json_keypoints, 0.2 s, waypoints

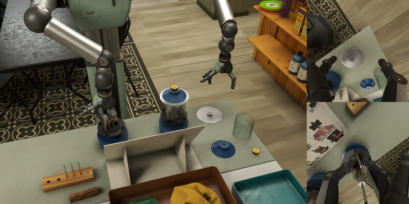R 525 -84 204, -8 -10 -99, -57 -81 13, 15, tips 0 -17 145, 23 100 131, 0 15 147, -23 100 131. L 377 560 159, 1 0 -100, 62 78 1, 106, tips 0 63 145, 23 -102 129, 0 -61 147, -23 -101 131. Base. Camera 1596 -135 1146, -75 20 -63, 27 96 -2
{"right": {"points": [534.5, -72.2, 323.5, 535.4, -69.9, 202.2, 515.4, -98.3, 206.6], "thumb": [0.0, -17.3, 145.3], "index": [23.0, 100.3, 131.2], "middle": [0.0, 15.4, 146.7], "ring": [-23.0, 99.8, 131.3]}, "left": {"points": [376.1, 559.8, 278.6, 416.5, 609.1, 159.0, 338.1, 510.4, 158.2], "thumb": [0.0, 62.5, 145.2], "index": [23.0, -102.1, 129.4], "middle": [0.0, -61.3, 146.6], "ring": [-23.0, -100.7, 130.9]}, "base": [0.0, 0.0, 0.000]}

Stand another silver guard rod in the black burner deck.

{"right": {"points": [534.6, -72.2, 323.5, 535.5, -69.9, 202.2, 515.4, -98.4, 206.6], "thumb": [0.0, -17.8, 145.2], "index": [23.0, 102.2, 129.4], "middle": [0.0, 15.2, 146.8], "ring": [-23.0, 102.1, 129.2]}, "left": {"points": [376.2, 559.7, 278.7, 416.5, 608.9, 159.1, 338.3, 510.3, 158.3], "thumb": [0.0, 62.4, 145.3], "index": [23.0, -101.9, 129.1], "middle": [0.0, -61.2, 146.7], "ring": [-23.0, -103.4, 128.3]}, "base": [0.2, -0.1, 0.000]}
